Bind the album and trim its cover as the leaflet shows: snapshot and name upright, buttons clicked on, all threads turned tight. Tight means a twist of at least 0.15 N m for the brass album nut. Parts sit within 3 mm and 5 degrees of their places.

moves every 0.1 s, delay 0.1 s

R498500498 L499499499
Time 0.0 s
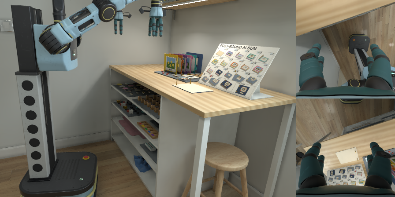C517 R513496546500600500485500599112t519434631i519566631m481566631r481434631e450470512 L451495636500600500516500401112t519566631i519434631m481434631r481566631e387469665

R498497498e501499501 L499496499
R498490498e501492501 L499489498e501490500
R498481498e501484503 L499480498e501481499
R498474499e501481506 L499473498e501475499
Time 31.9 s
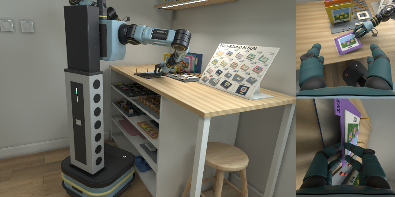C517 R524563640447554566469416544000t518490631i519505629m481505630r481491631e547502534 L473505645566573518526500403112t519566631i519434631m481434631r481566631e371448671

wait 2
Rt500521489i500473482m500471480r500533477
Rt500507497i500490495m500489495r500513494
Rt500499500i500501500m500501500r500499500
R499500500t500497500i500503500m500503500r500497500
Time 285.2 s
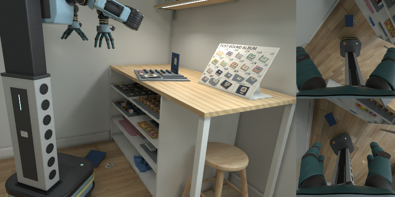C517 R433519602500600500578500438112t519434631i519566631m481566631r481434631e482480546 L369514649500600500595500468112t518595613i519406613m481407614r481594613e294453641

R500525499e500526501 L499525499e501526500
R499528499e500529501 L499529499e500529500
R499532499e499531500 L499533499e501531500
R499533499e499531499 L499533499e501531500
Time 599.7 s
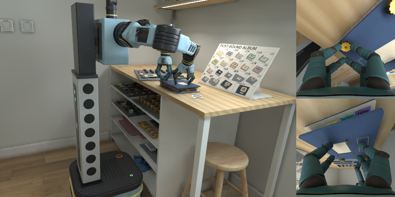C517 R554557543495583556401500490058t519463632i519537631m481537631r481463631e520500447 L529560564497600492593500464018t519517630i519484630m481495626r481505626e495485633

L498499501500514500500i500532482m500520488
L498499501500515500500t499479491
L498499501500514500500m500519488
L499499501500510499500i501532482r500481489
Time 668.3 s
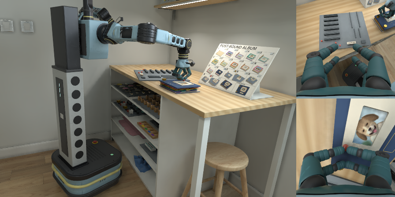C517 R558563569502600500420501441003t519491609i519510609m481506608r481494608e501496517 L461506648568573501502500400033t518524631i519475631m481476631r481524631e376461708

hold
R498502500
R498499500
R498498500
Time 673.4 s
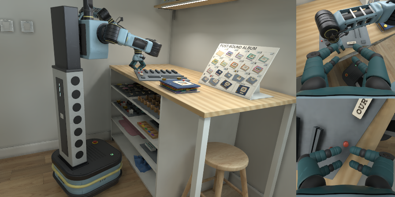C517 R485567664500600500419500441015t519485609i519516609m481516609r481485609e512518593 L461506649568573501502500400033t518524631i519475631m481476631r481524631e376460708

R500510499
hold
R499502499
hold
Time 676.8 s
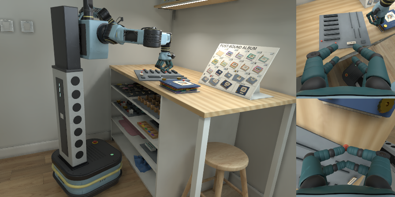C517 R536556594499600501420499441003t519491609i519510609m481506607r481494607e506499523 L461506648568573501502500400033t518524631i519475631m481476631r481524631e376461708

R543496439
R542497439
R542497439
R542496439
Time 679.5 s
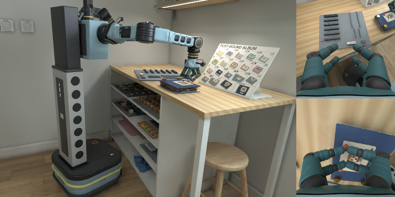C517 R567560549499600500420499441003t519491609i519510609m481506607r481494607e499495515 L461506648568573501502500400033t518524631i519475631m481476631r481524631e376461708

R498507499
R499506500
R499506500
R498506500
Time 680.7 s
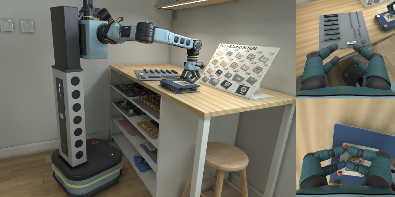C517 R567563549500600500420500441003t519492609i519510609m481506607r481494608e499495516 L461506648568573501502500400033t518524631i519475631m481476631r481524631e376461708

hold
hold
hold
hold
hold
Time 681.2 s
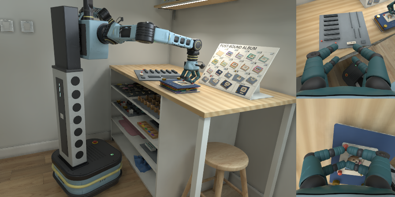C517 R567563549499600500420499441003t519491609i519510609m481507608r481493608e499495515 L461506648568573501502500400033t518524631i519475631m481476631r481524631e376461708

hold
Rt500502498i500498498m500499499r500501499
Rt500500499i500500499m500500499r500500499
Rt500498500i500502500m500502500r500498500
Rt500495500i500505500m500504500r500496500
Rt500493500i500506500m500507500r500492500
Ri500504500m500506501r500493501
Rt500498500m500505501
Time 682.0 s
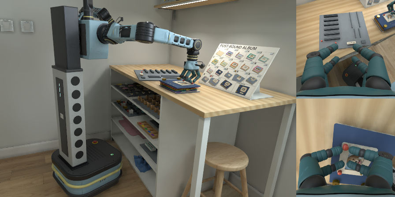C517 R567563549499600500420499441013t519485609i519515609m481512608r481488608e499495515 L461506648568573501502500400033t518524631i519475631m481476631r481524631e376461708

R499499500
R498492501
R497480503m500501501
R490474514
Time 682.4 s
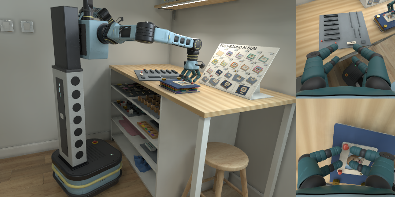C517 R567562549499600500420499441015t519485609i519516609m481515608r481485609e499495515 L461506648568573501502500400033t518524631i519475631m481476631r481524631e376461708

R479476531
R469484548
R462492558
R459498563
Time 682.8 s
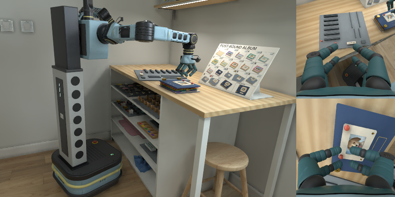C517 R561555559500600499419500441015t519485609i519516609m481516609r481485609e498494515 L461506648568573501502500400033t518524631i519475631m481476631r481524631e376461708

R458500564
R457501565
R457501565
R457501565
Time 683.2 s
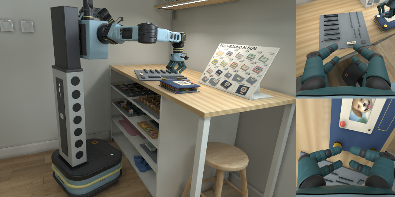C517 R548555580500600499419500441015t519485609i519516609m481516609r481485609e502496518 L461506648568573501502500400033t518524631i519475631m481476631r481524631e376461708

R457501565
R457501564e525517537
R458500564501500500500
R458500564
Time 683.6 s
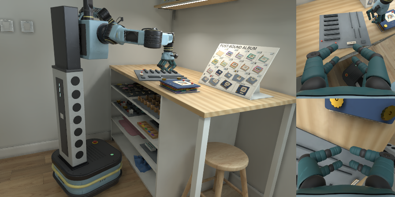C517 R535556601500600499419499441015t519485609i519516609m481516609r481485609e509502527 L461506648568573501502500400033t518524631i519475631m481476631r481524631e376461708

R457500565
R457501564
R457501564
R458500564
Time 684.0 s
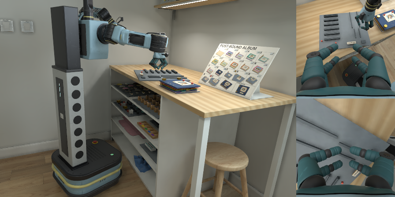C517 R521556624500600499420499441015t519485609i519516609m481516609r481485609e518509549 L461506648568573501502500400033t518524631i519475631m481476631r481524631e376461708

R458500564
R457500564
R457501564
R457501564
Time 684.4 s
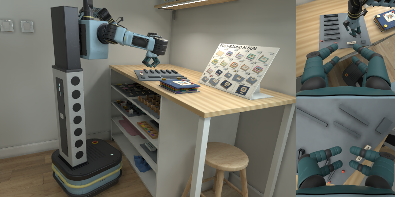C517 R509557642500600499420499441015t519485609i519516609m481516609r481485609e520512565 L461506648568573501502500400033t518524631i519475631m481476631r481524631e376461708

R458501564
R459503562
R461508558
R469516546
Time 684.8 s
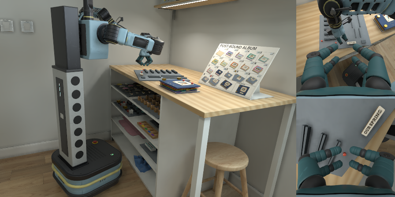C517 R495558665500600498420499441015t519485609i519516609m481516609r481485609e513514593 L461506649568573501502500400033t518524631i519475631m481476631r481524631e376461708

R481524529
R491524513
R497517504
hold
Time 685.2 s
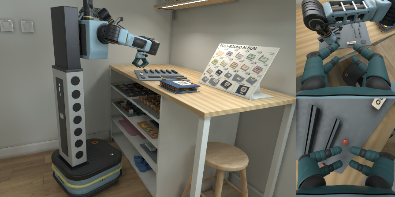C517 R490564673500600499420499441015t519485609i519516609m481516609r481485609e509516599 L461506649568573501502500400033t518524631i519475631m481476631r481524631e376461708

hold
hold
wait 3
R500500498
R501500498
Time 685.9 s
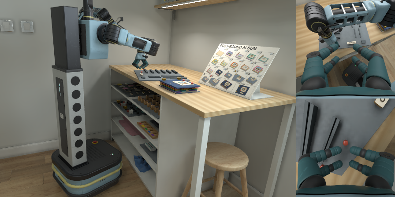C517 R490565673500600500420500441015t519485609i519516609m481516609r481485609e509517599 L461506649568573501502500400033t518524631i519475631m481476631r481524631e376461708

hold
hold
hold
R500505499
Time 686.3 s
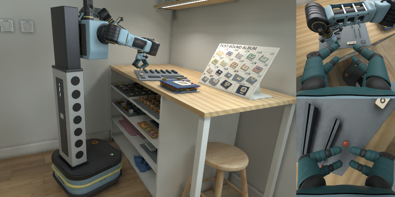C517 R491566673500600500420500441015t519485609i519516609m481516609r481485609e509517599 L461506649568573501502500400033t518524631i519475631m481476631r481524631e376461708

R500510498
R500514498501500499500
R500514499
R500510499
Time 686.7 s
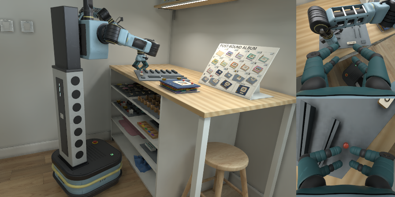C517 R491569672500600500420500441015t519485609i519516609m481516609r481485609e509518598 L461506649568573501502500400033t518524631i519475631m481476631r481524631e376461708

hold
hold
hold
hold
Rt500505500i500495500m500495500r500505501
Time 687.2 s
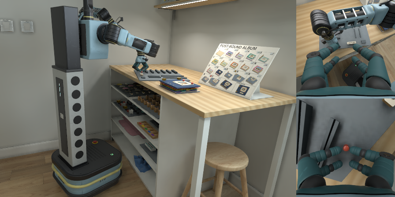C517 R491571672501600500420501441015t519485609i519516609m481516609r481485609e509519598 L461506649568573501502500400033t518524631i519475631m481476631r481524631e376461708

hold
Rt500505500i500495500m500495500r500505500
Rt500505500i500495500m500495500r500505500
Rt500505500i500495500m500495500r500505500
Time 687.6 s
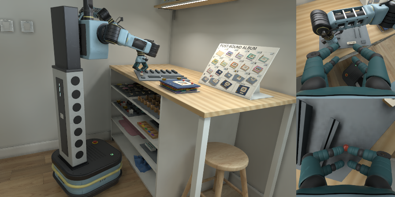C517 R491571672501600500420501441004t519491610i519510609m481510609r481491609e509519598 L461506649568573501502500400033t518524631i519475631m481476631r481524631e376461708

Rt500500499i500500499m500495500r500505500
Rt500502498i500498498m500499499r500501499
Rt500503497i500496496m500498497r500502497
R499498499i500495497m500497497r500503497
R499488499t500504498m500497497r500503497
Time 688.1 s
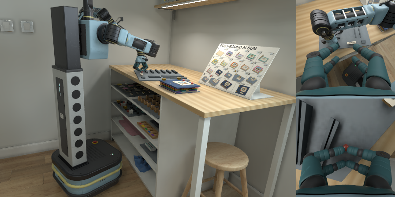C517 R491571672501600500420501441003t519491609i519510609m481507609r481493609e509519598 L461506649568573501502500400033t518524631i519475631m481476631r481524631e376461708

R500475497i500494496r500503497
R506465486t500505497i500493496m500496497r500504497
R512463473i500492495
R520472457
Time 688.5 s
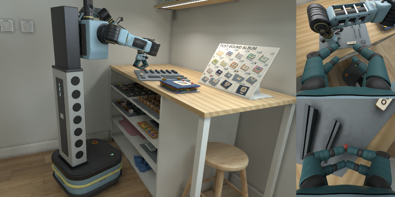C517 R492563671501600501419501441003t519492609i519511609m481506608r481494608e512515595 L461506649568573501502500400033t518524631i519475631m481476631r481524631e376461708

R526482445
R529491437
R530495435
R530496434
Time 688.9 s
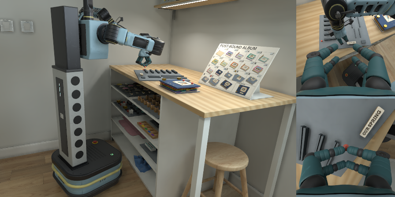C517 R499558656501600501420502441003t519492609i519510610m481506608r481494608e517514582 L461506649568573501502500400033t518524631i519475631m481476631r481524631e376461708

R530497434
R531497433
R531497433
R530497433
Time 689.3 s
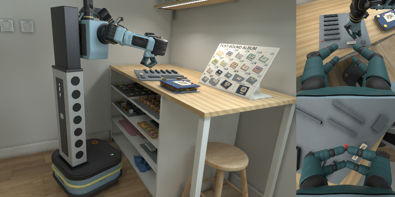C517 R510556633501600502420502441003t519492609i519510610m481506608r481494608e519511554 L461506648568573501502500400033t518524631i519475631m481476631r481524631e376461708

R530497434
R530497434
R530497434
R530496434
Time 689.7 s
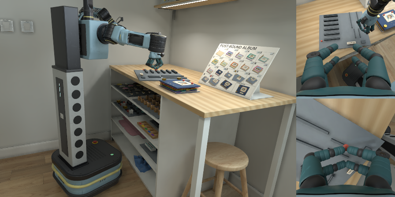C517 R519556612501600501420501441003t519492609i519510610m481506608r481494608e512504533 L461506648568573501502500400033t518524631i519475631m481476631r481524631e376461708

R530496434
R530496434
R530496435
R530496435e465480466
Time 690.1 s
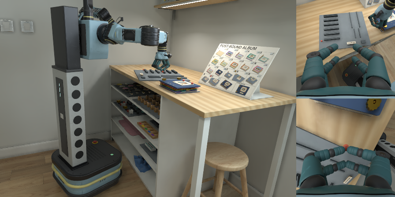C517 R529555591500600501420501441003t519492609i519510610m481506608r481494608e501496517 L461506648568573501502500400033t518524631i519475631m481476631r481524631e376461708

R529496435e467482473
R528498437500500499500e469485477
R526502441e475489483
R519510457e484492490
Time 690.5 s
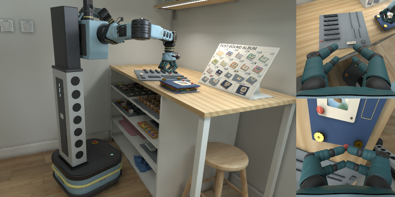C517 R539554571500600502420501441003t519492609i519510610m481506608r481494608e491490509 L461506648568573501502500400033t518524631i519475631m481476631r481524631e376461708

R511517474e493496496
R504516489e500500500
hold
hold
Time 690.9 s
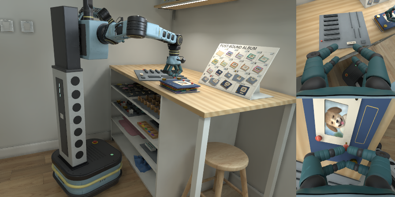C517 R543559562501600501420501440003t519492609i519510610m481506608r481494608e489490508 L461506648568573501502500400033t518524631i519475631m481476631r481524631e376461708

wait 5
R498499500
R498499501
hold
hold
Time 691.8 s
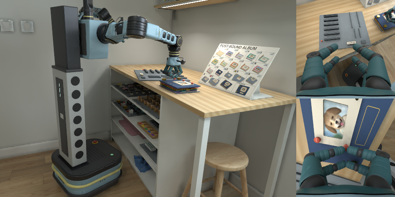C517 R543560562501600501420502441003t519492609i519510610m481506608r481494608e489490508 L461506648568573501502500400033t518524631i519475631m481476631r481524631e376460708

R498499500
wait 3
R499502500498500500500
R499506500497500500500
R499508500497500500500
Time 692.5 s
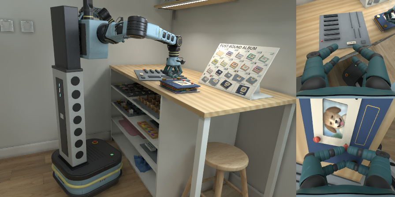C517 R542560562501600500420501441003t519492609i519510610m481506608r481494608e489490508 L461506648568573501502500400033t518524631i519475631m481476631r481524631e376460708

R498508500
R498507500
R498506500t500504497i500492493r500504497
R499506500
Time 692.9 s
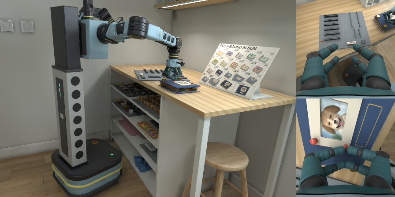C517 R542563562501600498420500441003t519492609i519510610m481506608r481494608e490490509 L461506648568573501502500400033t518524631i519475631m481476631r481524631e376460708

R499506500
R499506500
hold
R499502500i500493497
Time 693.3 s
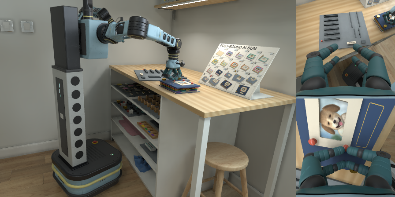C517 R542564562502600498420500441003t519491609i519510607m481506608r481494608e491490509 L461506648568573501502500400033t518524631i519475631m481476631r481524631e376460708

R499499500
R499497500
R499496500
hold
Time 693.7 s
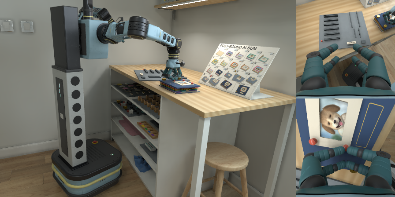C517 R542563562501600498420500441003t519491609i519510609m481506608r481494608e491490509 L461506648568573501502500400033t518524631i519475631m481476631r481524631e376460708

hold
hold
hold
hold
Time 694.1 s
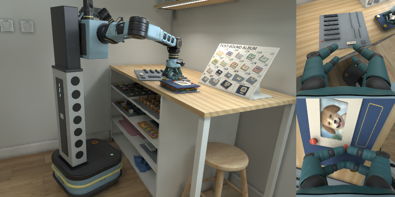C517 R542563562501600498420500441003t519491609i519510609m481506608r481494608e491490509 L461506648568573501502500400033t518524631i519475631m481476631r481524631e376460708

hold
R499495500
R499491500
R498489500
R498489500
